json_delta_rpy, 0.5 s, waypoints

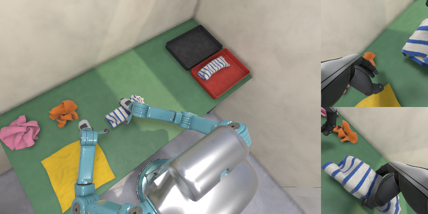R 526 -8 918, 0 0 -100, 100 0 0, 67, tips 15 5 125, 21 86 125, 4 87 125. L 552 226 901, 0 0 -100, -100 0 0, 30, tips 15 -24 124, 21 -69 126, 4 -70 125. Base. Camera 163 191 1939, 23 -34 -91, -62 -77 13

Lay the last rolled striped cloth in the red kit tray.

{"right": {"position": {"x": -24.8, "y": -24.1, "z": 42.9}, "rotation": {"roll": -0.1, "pitch": 0.1, "yaw": -0.2}, "grip": 0.55, "thumb": {"thumb_x": 1.8, "thumb_y": 32.5, "thumb_z": -4.2}, "index": {"index_x": -0.5, "index_y": -20.8, "index_z": -1.9}, "middle": {"middle_x": 0.3, "middle_y": -10.1, "middle_z": -1.9}}, "left": {"position": {"x": -0.2, "y": 0.0, "z": 0.1}, "thumb": {"thumb_x": 0.0, "thumb_y": -0.7, "thumb_z": -0.1}, "index": {"index_x": 0.0, "index_y": 0.7, "index_z": 0.8}, "middle": {"middle_x": 0.0, "middle_y": -0.1, "middle_z": 0.0}}, "base": {"forward": 0.0, "left": -0.1, "turn_left": 0.0}}
